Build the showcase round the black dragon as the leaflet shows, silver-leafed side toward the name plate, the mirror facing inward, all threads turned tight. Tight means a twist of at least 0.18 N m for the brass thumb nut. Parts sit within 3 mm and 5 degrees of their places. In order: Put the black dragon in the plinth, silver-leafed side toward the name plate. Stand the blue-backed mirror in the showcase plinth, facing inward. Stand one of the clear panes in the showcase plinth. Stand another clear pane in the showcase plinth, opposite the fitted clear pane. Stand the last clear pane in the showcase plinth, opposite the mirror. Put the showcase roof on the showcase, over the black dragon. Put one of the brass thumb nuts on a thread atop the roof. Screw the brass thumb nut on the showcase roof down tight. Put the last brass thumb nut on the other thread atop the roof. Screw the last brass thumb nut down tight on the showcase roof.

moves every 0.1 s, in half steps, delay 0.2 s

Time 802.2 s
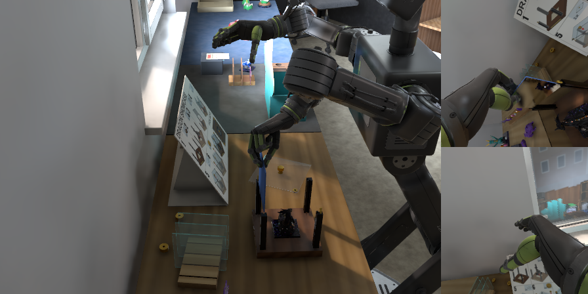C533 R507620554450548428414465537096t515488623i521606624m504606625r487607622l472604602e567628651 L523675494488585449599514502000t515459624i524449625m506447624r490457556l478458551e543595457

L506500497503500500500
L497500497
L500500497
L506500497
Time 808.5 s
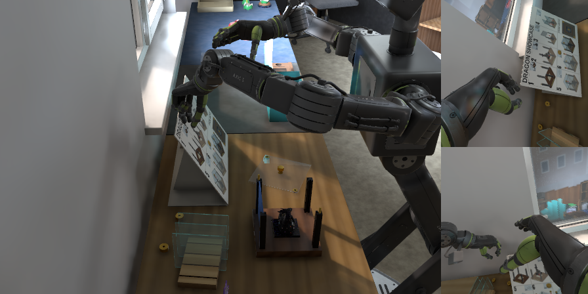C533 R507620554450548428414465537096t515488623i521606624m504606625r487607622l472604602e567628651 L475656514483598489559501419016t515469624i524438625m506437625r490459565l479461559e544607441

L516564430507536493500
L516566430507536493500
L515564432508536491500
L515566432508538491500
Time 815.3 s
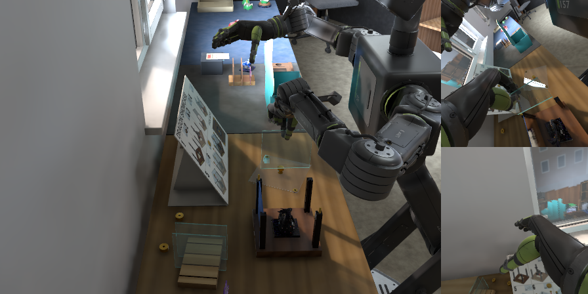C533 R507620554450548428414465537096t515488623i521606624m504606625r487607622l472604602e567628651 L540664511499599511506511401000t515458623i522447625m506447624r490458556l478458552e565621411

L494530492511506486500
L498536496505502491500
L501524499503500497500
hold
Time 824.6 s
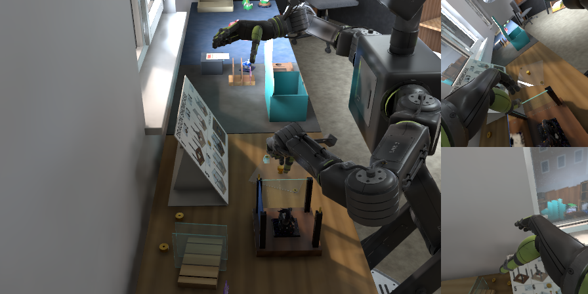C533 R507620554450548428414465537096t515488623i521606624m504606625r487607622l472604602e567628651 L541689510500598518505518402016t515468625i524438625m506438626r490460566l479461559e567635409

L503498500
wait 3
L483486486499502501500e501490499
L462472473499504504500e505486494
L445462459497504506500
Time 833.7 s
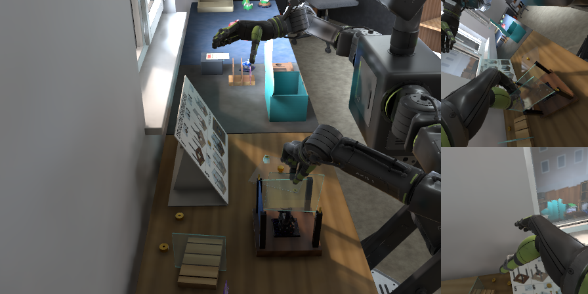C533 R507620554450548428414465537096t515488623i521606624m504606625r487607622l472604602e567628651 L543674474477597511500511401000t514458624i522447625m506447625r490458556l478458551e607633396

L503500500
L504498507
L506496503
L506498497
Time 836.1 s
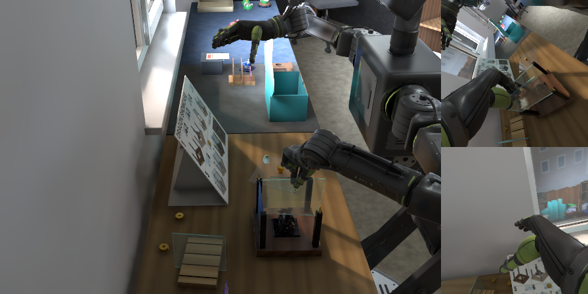C533 R507620554450548428414465537096t515488623i521606624m504606625r487607622l472604602e567628651 L543676473480597511500511401000t514458624i522447625m506447625r490457556l478458551e606633396

L499504499
L499504499
L500502500
L501500501
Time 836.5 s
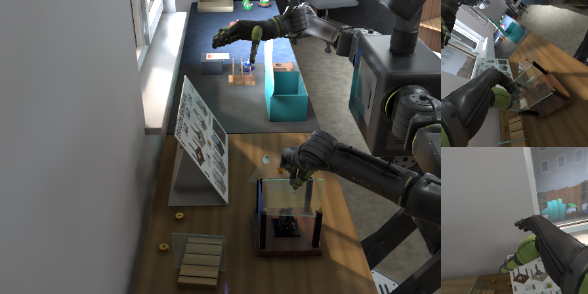C533 R507620554450548428414465537096t515488623i521606624m504606625r487607622l472604602e567628651 L543677473482598511501511401000t514458624i522447625m506447625r490457556l478458551e605633396

hold
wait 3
L499508501501500496500
L494520500501500493500
L494538500501500493500
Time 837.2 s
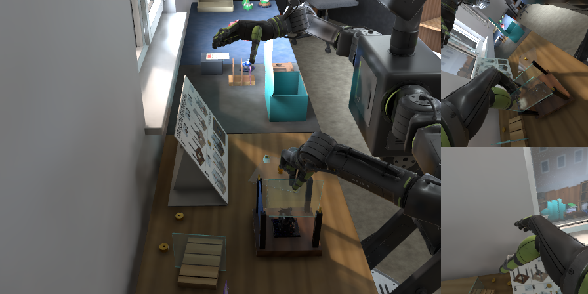C533 R507620554450548428414465537096t515488623i521606624m504606625r487607622l472604602e567628651 L543678473482598511501511401000t514458624i522447625m506447625r490457556l478458551e604633396

L499554501500500494500
L501566501
L503570500
L503564500
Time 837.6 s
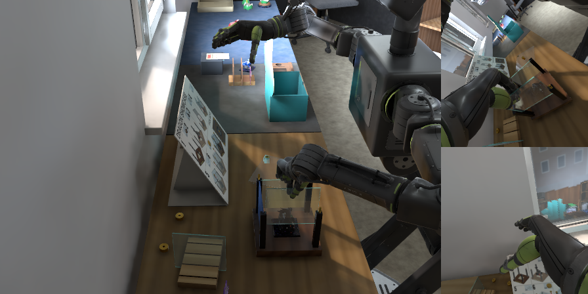C533 R507620554450548428414465537096t515488623i521606624m504606625r487607622l472604602e567628651 L541687473487598512501512401000t514458624i522447625m506447625r490457556l478458551e601634396

L503554503
L503538503
L501522501
L501508501
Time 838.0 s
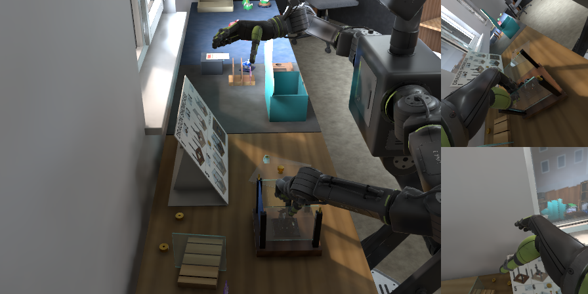C533 R507620554450548428414465537096t515488623i521606624m504606625r487607622l472604602e567628651 L542701473487599511501511401000t514458624i522447625m506447625r490457556l478458551e599636397

L501500501501500501500
hold
hold
hold
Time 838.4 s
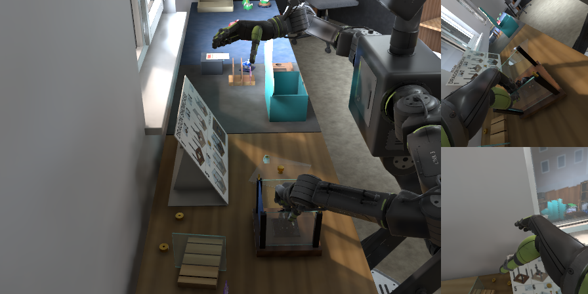C533 R507620554450548428414465537096t515488623i521606624m504606625r487607622l472604602e567628651 L542704473487598511501512401000t514458624i522447625m506447625r490457556l478458551e598637397

hold
Le496494499
L502496504
hold
hold
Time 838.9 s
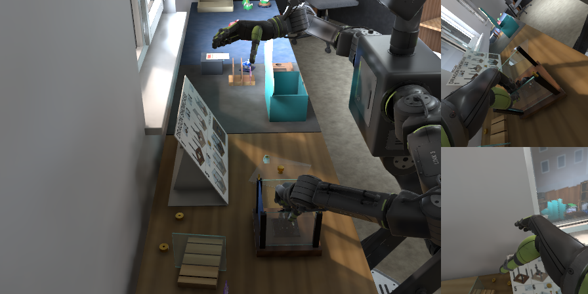C533 R507620554450548428414465537096t515488623i521606624m504606625r487607622l472604602e567628651 L542704473487598512501512401000t514458624i522447625m506447625r490457556l478458551e598636397

Lt502478491i499511496m499512494
Lt501500500i500501500m500501500
Lt500502500i499498500m500498500
Lt500503499i500496499m500496499
Lt500508499i500490499m500490499r500501502l500501501
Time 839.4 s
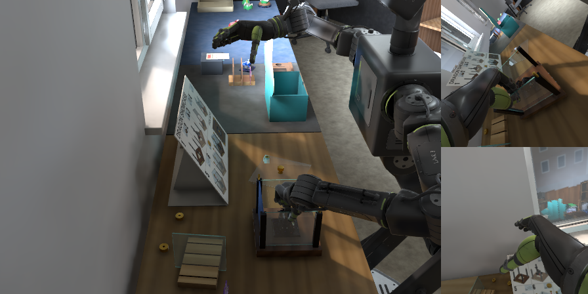C533 R507620554450548428414465537096t515488623i521606624m504606625r487607622l472604602e567628651 L541704473487598512501512401000t514461625i523446626m506446626r490457556l478458551e597636397

Lt501508499i501492500m500492500r500501504l500500503
Lt501506500i501496501m500496501l500501504
Lt501502501r500501506
L503488500t500499501r500501505l501502505
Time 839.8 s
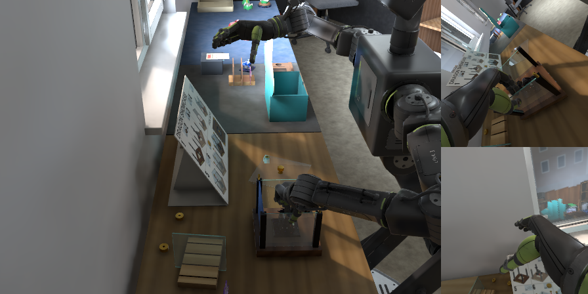C533 R507620554450548428414465537096t515488623i521606624m504606625r487607622l472604602e567628651 L541704473487598512501512401016t514469624i523438625m506437625r490458559l478459553e597636397

L503468500r500501505l501502503
L503444500t500499500r500500502l501501503
L501426501r500500501
L501434501
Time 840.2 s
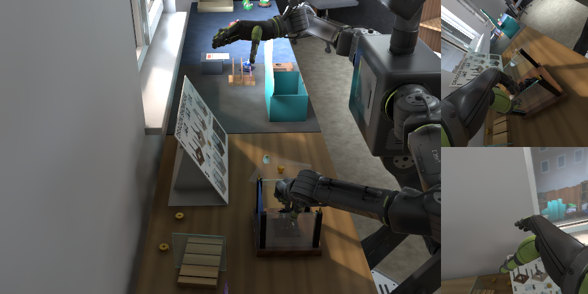C533 R507620554450548428414465537096t515488623i521606624m504606625r487607622l472604602e567628651 L542699473487598512501512401016t515469625i523438626m506438626r490460565l479461558e598635397

L503466500
hold
hold
hold
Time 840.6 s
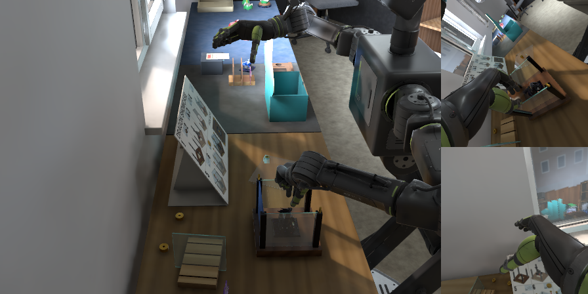C533 R507620554450548428414465537096t515488623i521606624m504606625r487607622l472604602e567628651 L542689473487598512501512401016t515469625i523438626m506438626r490460566l479461559e601634396

hold
hold
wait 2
L483480501499500501500
L460464498499502504500
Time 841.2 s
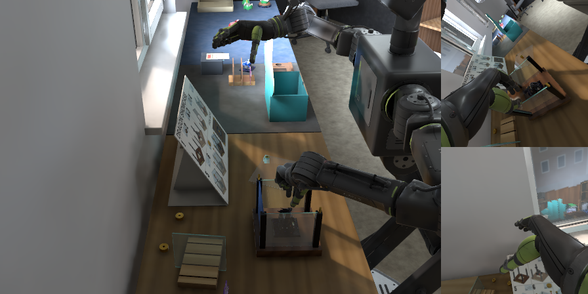C533 R507620554450548428414465537096t515488623i521606624m504606625r487607622l472604602e567628651 L542689473487598512501512401016t515469625i523438626m506438626r490460566l479461559e601634396

L433468492499502510500
L413484484500502514500
Re501500499 L406502477501504517500e451496511
L406518475501504520500e451496514
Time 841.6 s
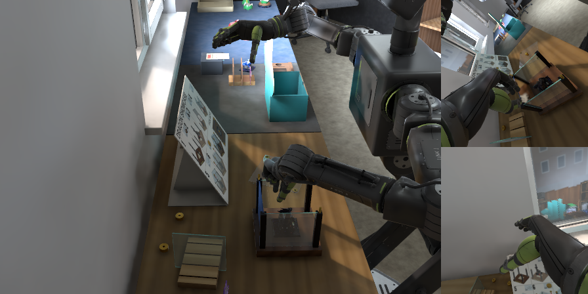C533 R507620554450548428414465537096t515488623i521606624m504606625r487607622l472604602e567628651 L528684471481597512499512401016t515469625i523438626m506438626r490460566l479461559e593634398

L407522473501504523500
L406524472501504523500
L404524473499504521500
L404524473499502521500
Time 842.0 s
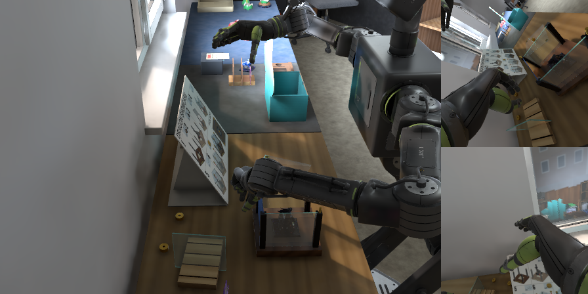C533 R507620554450548428414465537096t515488623i521606624m504606625r487607622l472604602e567628651 L509688466469594513494512401016t515469625i523438626m506438626r490460566l479461559e585633400

L406524475499502521500
L414528477501504520500e447518530
L446538485500502514500e465518522
L477544492
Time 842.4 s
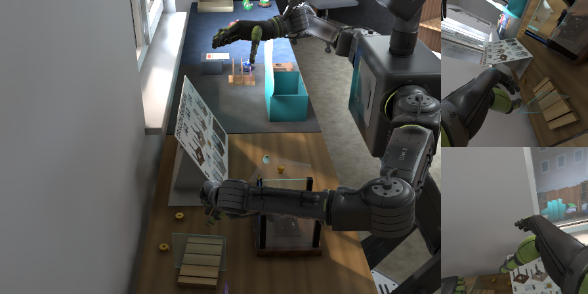C533 R507620554450548428414465537096t515488623i521606624m504606625r487607622l472604602e567628651 L487694459455588514490510401016t515469625i523438626m506438626r490460566l479461559e573638405

L496530499
hold
hold
hold
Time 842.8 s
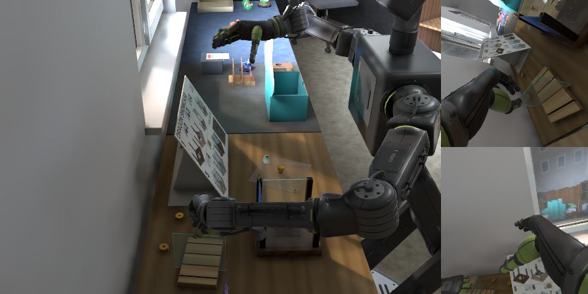C533 R507620554450548428414465537096t515488623i521606624m504606625r487607622l472604602e567628651 L481701457452587514489510401016t515469625i523438626m506438626r490460566l479461559e568642409

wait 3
L503496500
hold
L501496501
hold
hold
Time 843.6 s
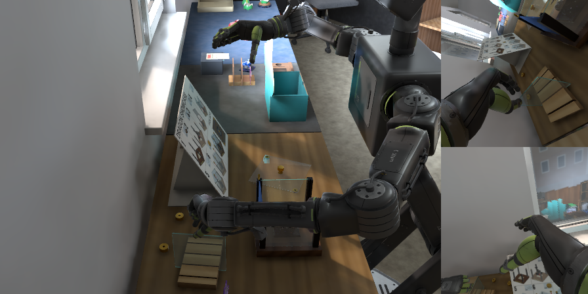C533 R507620554450548428414465537096t515488623i521606624m504606625r487607622l472604602e567628651 L481701457452586514489509401016t515469625i523438626m506438626r490460566l479461559e568642409

L502514507496502502500
L503534511493504502500
L503542508493502502500
L503540503
L503524500500500500500
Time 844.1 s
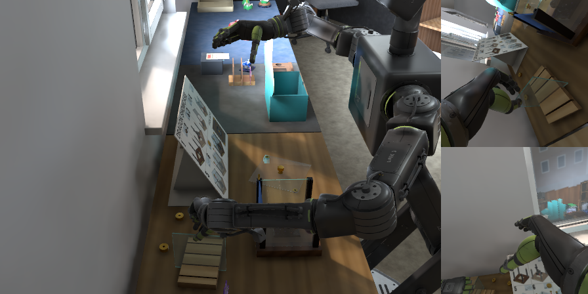C533 R507620554450548428414465537096t515488623i521606624m504606625r487607622l472604602e567628651 L481706458451587512487506401016t515469625i523438626m506438626r490460566l479461559e567643410

hold
hold
hold
Lt500494500i500506500m500506500
hold
